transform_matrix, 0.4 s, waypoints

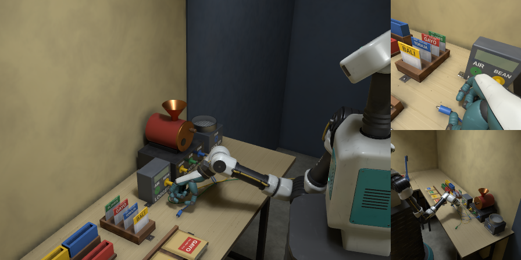R 527 -234 852, 8 46 -88, 99 -16 0, 12, tips 17 28 107, 17 66 108, 6 44 74, -10 41 66, -22 39 59. Base. Camera 224 895 1782, 19 -86 -47, -98 -22 0
matrix: 0.137 0.988 0.077 0.527 0.873 -0.157 0.462 -0.234 0.469 0.004 -0.883 0.852; gripper: 0.012; thumb: 0.017 0.028 0.107; index: 0.017 0.066 0.108; middle: 0.006 0.044 0.074; ring: -0.010 0.041 0.066; little: -0.022 0.039 0.059
base: 0.000 0.000 0.000

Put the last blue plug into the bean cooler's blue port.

matrix: 0.141 0.988 0.069 0.527 0.872 -0.157 0.464 -0.217 0.469 -0.006 -0.883 0.816; middle: 0.006 0.044 0.073; ring: -0.010 0.040 0.066; little: -0.021 0.040 0.058
